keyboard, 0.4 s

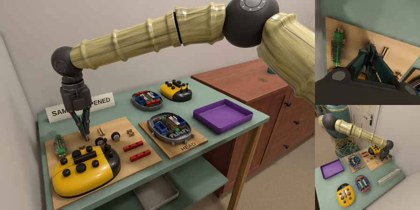R -261 391 538, -1 100 0, 85 1 52, 2. Camera 1244, 0 49 87, 100 1 0

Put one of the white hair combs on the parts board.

> d2 f1 w2 x2
